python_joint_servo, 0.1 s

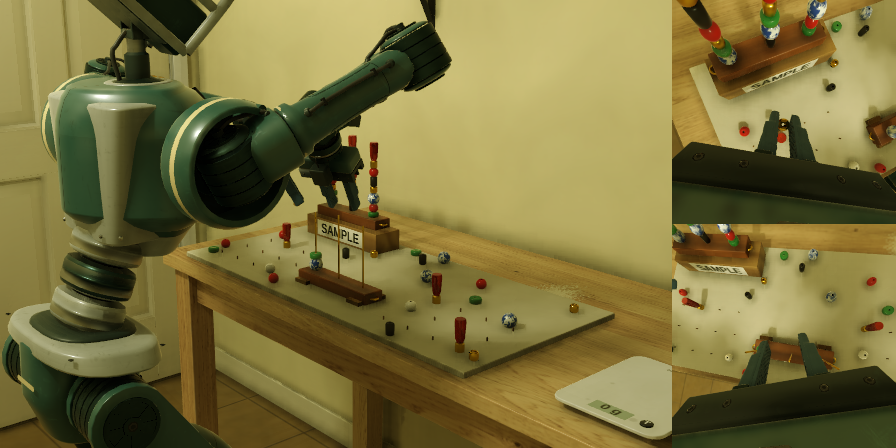R joints 118 17 -114 116 -103 59 84, 440 10 181, 47 17 -86, 35 -94 1, 39. L joints 108 62 -120 101 -86 45 2, 537 282 122, 41 -28 -87, -58 -82 -2, 15. Torso joints 324. Base. Camera -619 -1265 590, 61 75 -26, 77 -63 -1
right.servo_j([2.066, 0.297, -1.985, 2.027, -1.806, 1.037, 1.469])
right.gripper.move(0.039)
left.servo_j([1.890, 1.083, -2.102, 1.769, -1.502, 0.781, 0.030])
left.gripper.move(0.015)
torso.move(0.324)
base.move(0.000, 0.000, 0.000)

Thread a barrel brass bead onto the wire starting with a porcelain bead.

right.servo_j([2.010, 0.400, -2.048, 1.964, -1.850, 0.969, 1.329])
left.servo_j([1.942, 1.056, -2.103, 1.955, -1.666, 0.820, 0.359])
left.gripper.move(0.011)
